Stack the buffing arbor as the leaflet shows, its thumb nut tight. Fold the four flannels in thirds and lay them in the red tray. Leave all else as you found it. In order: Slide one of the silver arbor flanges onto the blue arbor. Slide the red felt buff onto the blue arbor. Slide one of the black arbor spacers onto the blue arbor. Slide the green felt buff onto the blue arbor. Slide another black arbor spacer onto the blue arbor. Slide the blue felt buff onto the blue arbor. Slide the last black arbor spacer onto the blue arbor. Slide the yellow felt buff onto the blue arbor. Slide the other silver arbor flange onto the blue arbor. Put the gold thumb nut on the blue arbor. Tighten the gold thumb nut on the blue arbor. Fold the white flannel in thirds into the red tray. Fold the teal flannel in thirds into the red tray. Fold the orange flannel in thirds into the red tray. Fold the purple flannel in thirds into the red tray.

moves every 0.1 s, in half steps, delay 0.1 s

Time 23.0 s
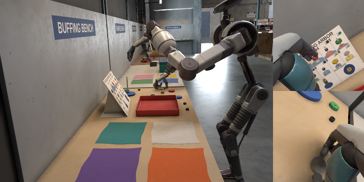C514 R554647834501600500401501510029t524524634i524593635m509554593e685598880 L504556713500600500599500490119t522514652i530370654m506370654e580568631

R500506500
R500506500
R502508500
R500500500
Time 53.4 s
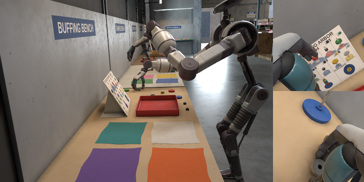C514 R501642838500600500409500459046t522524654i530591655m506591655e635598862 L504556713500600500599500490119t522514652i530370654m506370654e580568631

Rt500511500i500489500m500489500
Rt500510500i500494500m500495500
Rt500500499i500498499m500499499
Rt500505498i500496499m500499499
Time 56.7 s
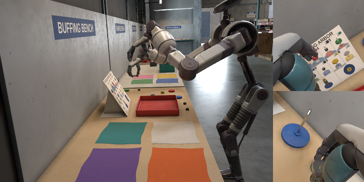C514 R488604826500600500402500481031t521532653i530582654m506583654e616587855 L504556713500600500600500490119t522514652i530370654m506370654e580568631

R439460441502516500500
R437464440502516500500
R437470438502514502500
R435476436500514502500
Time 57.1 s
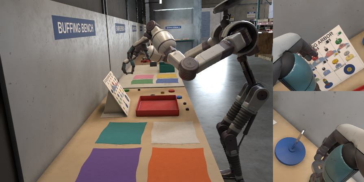C514 R475596814501600500400501492031t521532653i530582654m506583654e602581843 L504556713500600500600500490119t522514652i530370654m506370654e580568631

R433486434500516502500
R433492436502516502500
R441500441502514502500
R448506449502512502500
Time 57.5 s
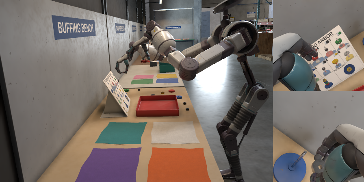C514 R462593801501600500400501503031t521532653i530582654m506583654e591574828 L504556713500600500600500490119t522514652i530370654m506370654e580568631

R461508461502510502500
R472506474
R487506487500502502500
hold
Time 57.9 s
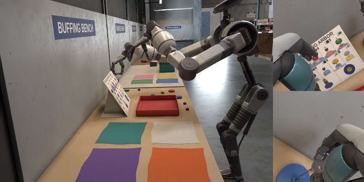C514 R454594794501600500400501509031t521532653i530582654m506583654e587571821 L504556713500600500600500490119t522514652i530370654m506370654e580568631

hold
hold
R500504500
R500510500t502515497
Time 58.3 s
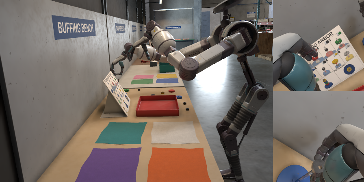C514 R454595794500600500400500509031t521532653i530582654m506583654e587572821 L504556713500600500599500490119t522514652i530370654m506370654e580568631

R500516500
R500520502e502502504
R498522502
R500520502
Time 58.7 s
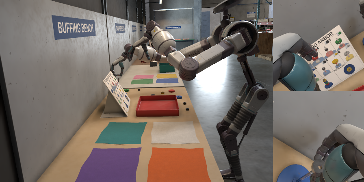C514 R454597794500600500400500509031t521532653i530582654m506583654e587572821 L504556713500600500599500490119t522514652i530370654m506370654e580568631

R500518500
R500512500
hold
R500502500
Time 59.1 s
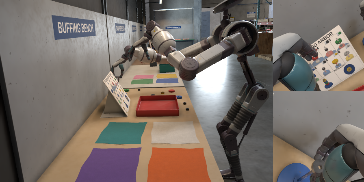C514 R454601794500600500400500509031t521532653i530582654m506583654e588574821 L504556713500600500599500490119t522514652i530370654m506370654e580568631

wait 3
R500500500
R500502502
R500504502
R500506500
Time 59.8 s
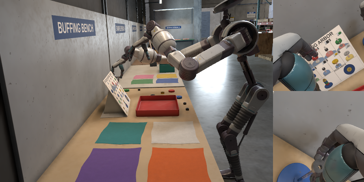C514 R454602794500600500400500509031t521532653i530582654m506583654e588574821 L504556713500600500599500490119t522514652i530370654m506370654e580568631

R500506500
R500504500
R500504500
R500504500
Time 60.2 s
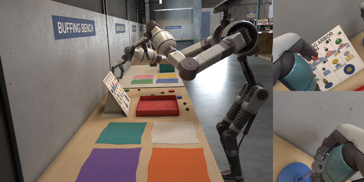C514 R454603794500600500400500509031t521532653i530582654m506583654e588574821 L504556713500600500599500490119t522514652i530370654m506370654e580568631

R500508500
R500510500
R500512500
R500510500
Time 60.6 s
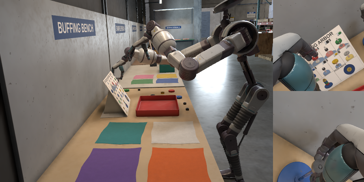C514 R454605794500600500400500509031t521532653i530582654m506583654e588575821 L504556713500600500599500490119t522514652i530370654m506370654e580568631

R500510500
R502512500
R502514500
R500512500
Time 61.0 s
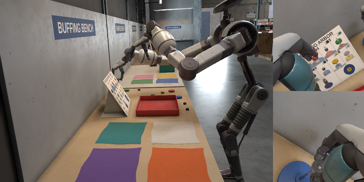C514 R454608794500600500400500509031t521532653i530582654m506583654e589576820 L504556713500600500599500490119t522514652i530370654m506370654e580568631

R500512500
R500498500
hold
hold
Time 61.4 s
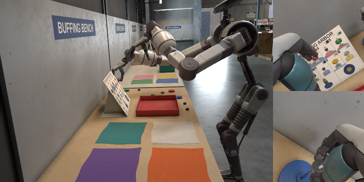C514 R454608794500600500400500509031t522532653i530582654m506583654e589576820 L504556713500600500599500490119t522514652i530370654m506370654e580568631

hold
hold
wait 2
R500502500
R500504500
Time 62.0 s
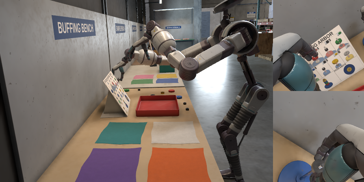C514 R454608794500600500400500509031t522532653i530582654m506583654e589576820 L504556713500600500599500490119t522514652i530370654m506370654e580568631

R500506500
R500506500
R500508500
R500510500
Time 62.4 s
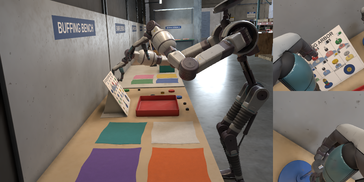C514 R454609794500600500400500509031t522532653i530582654m506583654e589577820 L504556713500600500599500490119t522514652i530370654m506370654e580568631

R500512500
R500512500
R500512500
R500510500
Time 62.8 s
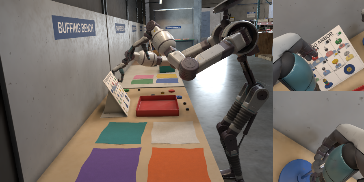C514 R454612794500600500400500509031t522532653i530582654m506583654e589578820 L504556713500600500599500490119t522514652i530370654m506370654e580568631

R500510500
R500510500
R500512500
R500512500
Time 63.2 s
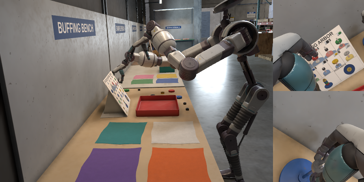C514 R454614794500600500400500509031t522532653i530582654m506583654e590578820 L504556713500600500599500490119t522514652i530370654m506370654e580568631

R500512500
R500512500
R502512500
R502512500
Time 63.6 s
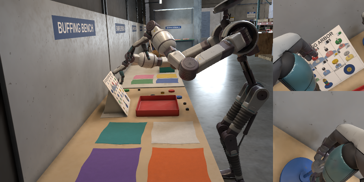C514 R454617794500600500400500509031t522532653i530582654m506583654e590579819 L504556713500600500599500490119t522514652i530370654m506370654e580568631

R500512500
R500512500
R500512500
R500510500
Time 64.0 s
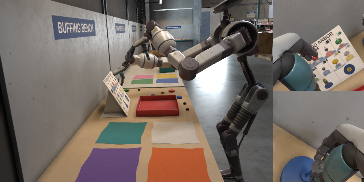C514 R454619794500600500400500509031t522532653i530582654m506583654e591581819 L504556713500600500599500490119t522514652i530370654m506370654e580568631

R500510500
R500510500t500515496i500491498
R500510500
R500510500
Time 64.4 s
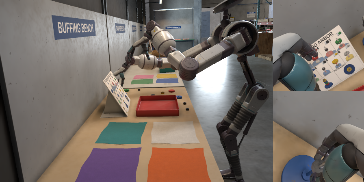C514 R454622794500600500400500509031t521532653i530582655m506584654e591581818 L504556713500600500599500490119t522514652i530370654m506370654e580568631

hold
hold
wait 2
R500504500
R500508500
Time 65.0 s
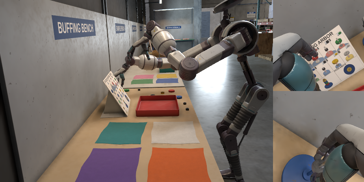C514 R454623794500600500400500509031t521532653i530582655m506584654e591582818 L504556713500600500599500490119t522514652i530370654m506370654e580568631

R500510500
R500508500
R500508500
R500508500
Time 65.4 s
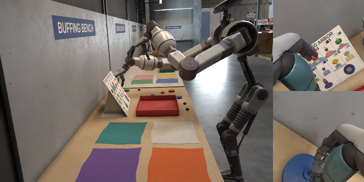C514 R454624794500600500400500509031t521532653i530582655m506584654e591582818 L504556713500600500599500490119t522514652i530370654m506370654e580568631

hold
hold
hold
Rt501510498i499493498m500496499
Rt500503500i500498500m500499500
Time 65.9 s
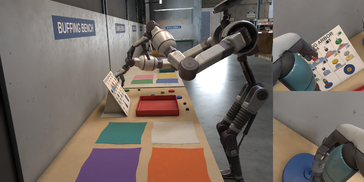C514 R454625794500600500400500509031t521532653i530582655m506584654e591582818 L504556713500600500599500490119t522514652i530370654m506370654e580568631

Rt500499500i500501500m500501500
hold
Ri500501500m500501500
Rt500499500i500501500m500501500
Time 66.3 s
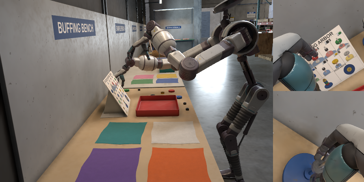C514 R454625794500600500400500509034t521530653i530584655m506585655e591582818 L504556713500600500599500490119t522514652i530370654m506370654e580568631

Rt500497500i500504500m500503500
Rt500493500i500508500m500507500
Ri500508500m500507500
hold
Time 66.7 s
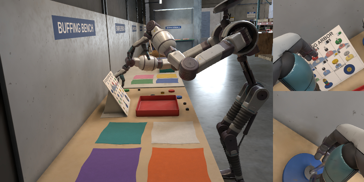C514 R454625794500600500400500509044t521526653i530590655m506590655e591582818 L504556713500600500599500490119t522514652i530370654m506370654e580568631

Rt501498500
hold
R500496500
R500480500t500496500i500504500m500504500
R500458500t500492500i500507500m500507500
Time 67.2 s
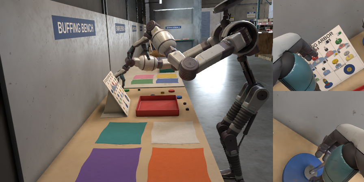C514 R454625794500600500400500509050t521523653i530593655m506594655e591582818 L504556713500600500599500490119t522514652i530370654m506370654e580568631

R500434502t500491500i500509500m500509500
R500416500
R500408500e485462513
R500414498
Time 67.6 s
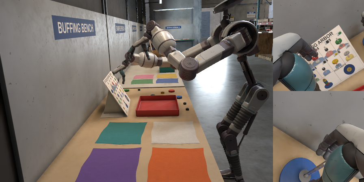C514 R454610794500600500400500509069t521514653i530602655m506603655e589577820 L504556713500600500599500490119t522514652i530370654m506370654e580568631

R500428500t500499500
R500450500
R498474500
R498492500
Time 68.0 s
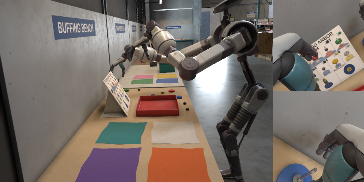C514 R454598794500600500400500509070t521513653i530603655m506603655e587573821 L504556713500600500599500490119t522514652i530370654m506370654e580568631

hold
hold
R516500501
R534498503
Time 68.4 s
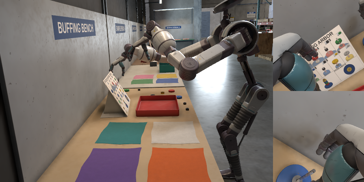C514 R454597794500600500400500509070t521513653i530603655m506603655e588573821 L504556713500600500599500490119t522514652i530370654m506370654e580567631

R556500507
R571496510t500499500i499502500m500502500
R590498510t500497500i499503500m500503500
R601496511e559546563
